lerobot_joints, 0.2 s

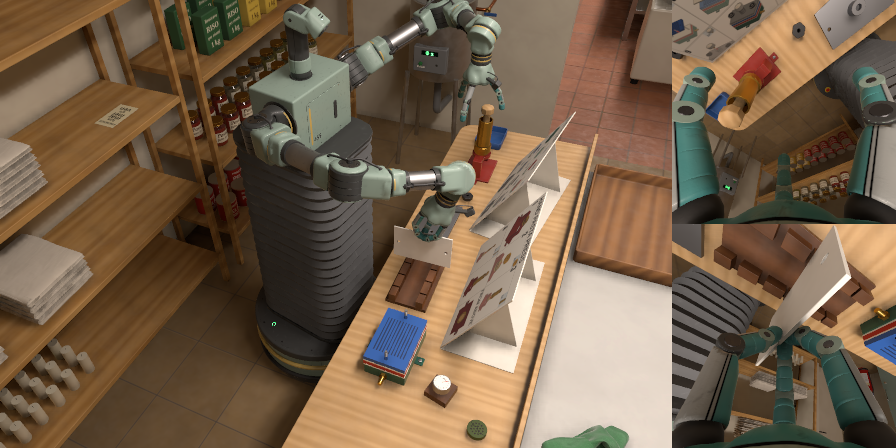R joints 97 16 -104 68 -108 120 -93, 519 -114 169, -34 -7 -94, 21 -98 0, 0, tips 0 -10 146, 5 4 146, -5 4 145. L joints 131 59 -115 106 -107 117 -86, 431 350 318, 0 0 -100, 0 -100 0, 142, tips 0 82 147, 71 -41 147, -71 -41 147. Torso joints 387. Base. Camera 1065 -1174 1278, -47 58 -67, 81 59 -5
{"right_j1.pos": 96.7, "right_j2.pos": 16.4, "right_j3.pos": -103.6, "right_j4.pos": 68.3, "right_j5.pos": -108.1, "right_j6.pos": 120.0, "right_j7.pos": -92.5, "right_grip.pos": 0, "right_thumb_x.pos": 0.0, "right_thumb_y.pos": -10.1, "right_thumb_z.pos": 145.7, "right_index_x.pos": 5.0, "right_index_y.pos": 3.7, "right_index_z.pos": 145.6, "right_middle_x.pos": -4.9, "right_middle_y.pos": 3.8, "right_middle_z.pos": 145.0, "left_j1.pos": 130.6, "left_j2.pos": 59.3, "left_j3.pos": -115.0, "left_j4.pos": 105.6, "left_j5.pos": -107.4, "left_j6.pos": 117.0, "left_j7.pos": -86.4, "left_grip.pos": 100, "left_thumb_x.pos": 0.0, "left_thumb_y.pos": 82.0, "left_thumb_z.pos": 146.6, "left_index_x.pos": 71.1, "left_index_y.pos": -41.0, "left_index_z.pos": 146.5, "left_middle_x.pos": -71.1, "left_middle_y.pos": -41.1, "left_middle_z.pos": 146.5, "t1.pos": 386.6, "forward.pos": 0.0, "left.pos": 0.0, "turn_left.pos": 0.0}

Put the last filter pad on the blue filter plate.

{"right_j1.pos": 101.9, "right_j2.pos": 18.7, "right_j3.pos": -103.0, "right_j4.pos": 67.4, "right_j5.pos": -104.8, "right_j6.pos": 124.5, "right_j7.pos": -95.1, "right_grip.pos": 23, "right_thumb_x.pos": 0.0, "right_thumb_y.pos": 16.2, "right_thumb_z.pos": 127.9, "right_index_x.pos": -25.1, "right_index_y.pos": -14.3, "right_index_z.pos": 116.4, "right_middle_x.pos": 25.7, "right_middle_y.pos": -14.3, "right_middle_z.pos": 117.0, "left_j1.pos": 130.6, "left_j2.pos": 59.2, "left_j3.pos": -115.0, "left_j4.pos": 105.6, "left_j5.pos": -107.4, "left_j6.pos": 116.9, "left_j7.pos": -86.3, "left_grip.pos": 100, "left_thumb_x.pos": 0.0, "left_thumb_y.pos": 82.0, "left_thumb_z.pos": 146.6, "left_index_x.pos": 71.1, "left_index_y.pos": -41.0, "left_index_z.pos": 146.5, "left_middle_x.pos": -71.1, "left_middle_y.pos": -41.1, "left_middle_z.pos": 146.5, "t1.pos": 386.7, "forward.pos": -0.1, "left.pos": 0.1, "turn_left.pos": 0.0}
